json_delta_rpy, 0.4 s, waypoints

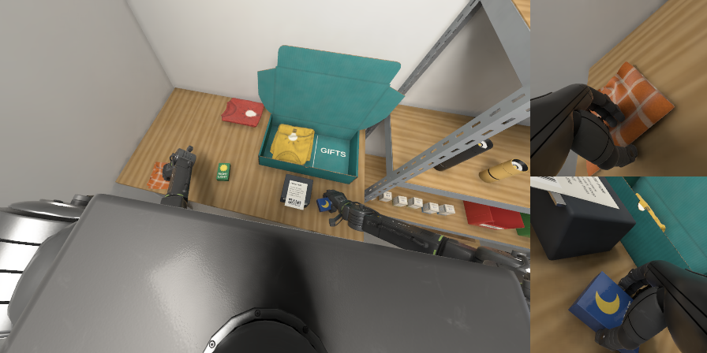R 362 -225 818, 1 0 -100, 92 38 1, 50, tips 13 9 104, 18 71 105, 3 71 105, -11 71 102, -23 69 91. L 381 485 813, -1 7 -100, 16 -98 -7, 33, tips 13 -18 104, 18 -63 105, 3 -64 105, -11 -63 102, -23 -64 92. Base. Camera 111 9 1575, 40 7 -91, 18 -98 0

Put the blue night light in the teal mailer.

{"right": {"position": {"x": 0.0, "y": 0.4, "z": 0.4}, "grip": 0.43, "thumb": {"thumb_x": -2.0, "thumb_y": 19.0, "thumb_z": -2.0}, "index": {"index_x": 0.0, "index_y": -8.6, "index_z": -0.6}, "middle": {"middle_x": 0.1, "middle_y": -6.4, "middle_z": -1.0}, "ring": {"ring_x": 1.0, "ring_y": -2.0, "ring_z": 0.0}, "little": {"little_x": 0.2, "little_y": -1.6, "little_z": 0.2}}, "left": {"position": {"x": -0.7, "y": 4.9, "z": -1.8}, "rotation": {"roll": 1.5, "pitch": 0.3, "yaw": 0.0}, "grip": 0.10, "thumb": {"thumb_x": 1.7, "thumb_y": -16.6, "thumb_z": -3.1}, "index": {"index_x": 0.0, "index_y": 10.2, "index_z": -1.2}, "middle": {"middle_x": 0.0, "middle_y": 8.6, "middle_z": -0.5}, "ring": {"ring_x": 0.0, "ring_y": 7.5, "ring_z": 0.0}, "little": {"little_x": -0.1, "little_y": 6.9, "little_z": 0.0}}, "base": {"forward": -0.1, "left": 0.0, "turn_left": 0.0}}
